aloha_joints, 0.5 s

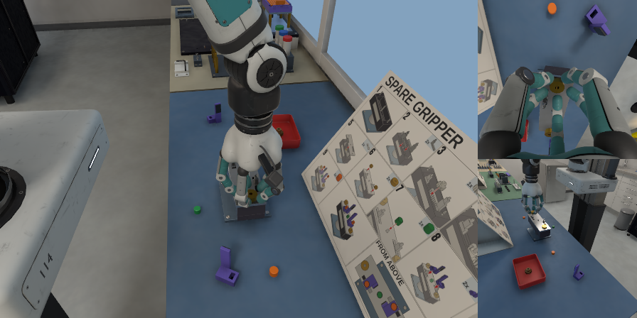R joints -26 20 131 0 29 -113, 410 174 107, 0 0 -100, -76 65 0, 30, tips 0 -23 147, 22 -7 147, 14 19 147, -14 19 146, -22 -8 146. Torso joints 760. Camera 364 -261 548, 4 77 -64, 100 -6 0
[-0.455, 0.355, 2.282, 0.008, 0.502, -1.980, 0.19, 0.000, -0.023, 0.147, 0.022, -0.007, 0.147, 0.014, 0.019, 0.147, -0.014, 0.019, 0.146, -0.022, -0.008, 0.146, 0.760]

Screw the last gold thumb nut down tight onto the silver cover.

[-0.453, 0.375, 2.282, 0.016, 0.481, -2.951, 0.19, 0.000, -0.023, 0.147, 0.022, -0.007, 0.147, 0.014, 0.019, 0.147, -0.014, 0.019, 0.146, -0.023, -0.008, 0.146, 0.760]
